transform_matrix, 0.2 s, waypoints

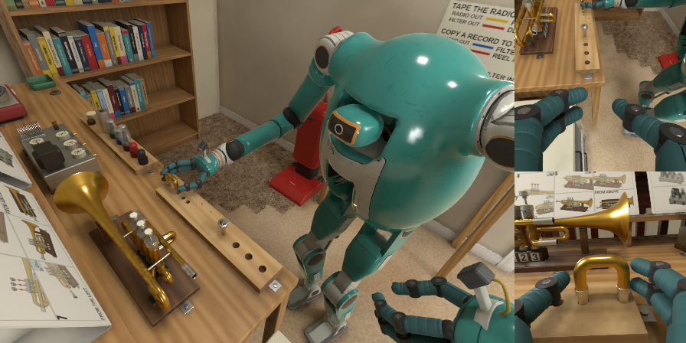R 522 -255 851, 95 32 -1, 32 -95 0, 63, tips 0 -41 145, 12 40 147, -12 39 147. L 333 313 1017, 12 -76 -64, -99 -17 1, 28, tips 0 21 146, 12 -21 147, -12 -26 147. Base. Camera 616 381 1397, -39 -67 -63, -88 46 6
right matrix: 0.006 0.315 0.949 0.522 -0.001 -0.949 0.315 -0.255 1.000 -0.003 -0.006 0.851; gripper: 0.063; thumb: 0.000 -0.041 0.145; index: 0.012 0.040 0.147; middle: -0.012 0.039 0.147
left matrix: 0.116 -0.986 0.121 0.333 -0.628 -0.167 -0.760 0.313 0.770 0.012 -0.639 1.017; gripper: 0.028; thumb: 0.000 0.021 0.146; index: 0.012 -0.021 0.147; middle: -0.012 -0.026 0.147
base: 0.000 0.000 0.000

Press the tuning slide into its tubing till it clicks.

right gripper: 0.055; thumb: 0.000 -0.036 0.145; index: 0.012 0.035 0.147; middle: -0.012 0.035 0.147
left matrix: 0.114 -0.986 0.122 0.333 -0.629 -0.167 -0.760 0.313 0.769 0.010 -0.639 1.017; index: 0.012 -0.022 0.147
